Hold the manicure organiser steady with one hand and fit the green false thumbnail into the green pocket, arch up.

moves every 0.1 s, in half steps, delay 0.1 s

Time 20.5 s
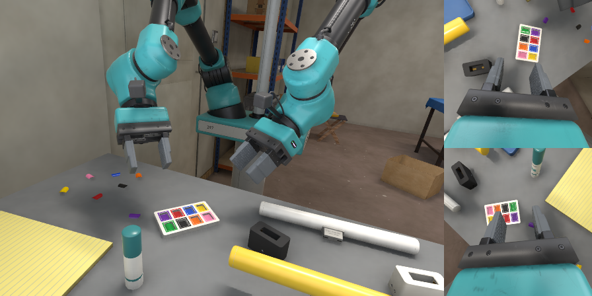C521 R472551355532573440412500453050 L514554361435568466454500589050

hold
hold
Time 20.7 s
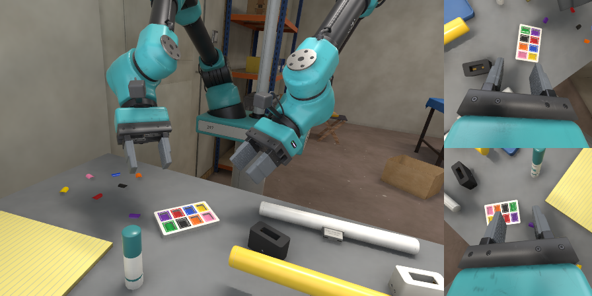C521 R472551355532573440412500453050 L514554361435568466454500589050

done
